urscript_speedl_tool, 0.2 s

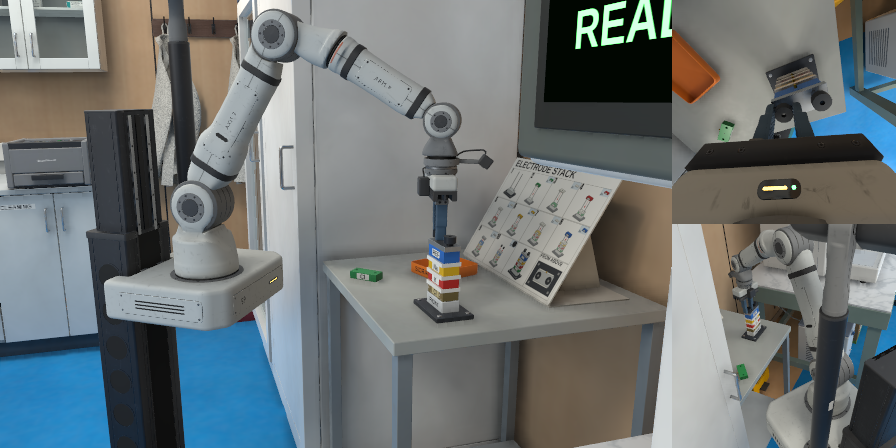R 206 270 1147, -1 100 0, -2 0 -100, 25. Base. Camera 430, 0 21 98, 100 2 0

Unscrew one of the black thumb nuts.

speedl(in_tool([0.004, 0.000, 0.000, 0.01, -0.03, 0.08]), a=5)
rq_move(220)
set_base([0.000, 0.000, 0.00])
